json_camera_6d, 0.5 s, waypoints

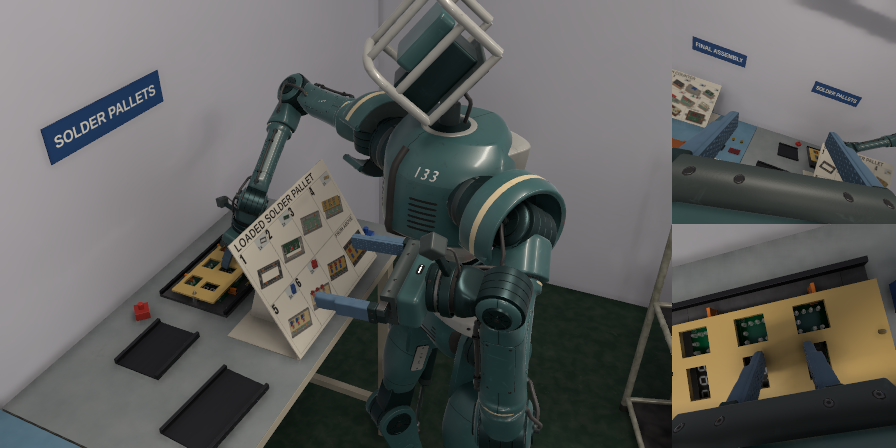R -269 86 1722, -34 67 66, 44 -51 74, 49. L 11 61 875, -91 -14 40, 40 -59 70, 110. Base. Camera 1041, -4 -84 -55
{"right": {"position": [-0.269, 0.086, 1.722], "rotation": [-0.832, -0.542, 0.120, 0.439, -0.511, 0.739], "gripper": 0.049}, "left": {"position": [0.011, 0.061, 0.875], "rotation": [-0.140, -0.795, -0.591, 0.397, -0.592, 0.702], "gripper": 0.110}, "base": [0.000, 0.000, 0.000]}

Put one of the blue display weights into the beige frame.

{"right": {"position": [-0.269, 0.083, 1.719], "rotation": [-0.835, -0.538, 0.113, 0.431, -0.513, 0.742], "gripper": 0.062}, "left": {"position": [0.011, 0.061, 0.875], "rotation": [-0.140, -0.795, -0.591, 0.397, -0.591, 0.702], "gripper": 0.110}, "base": [0.000, 0.000, 0.000]}
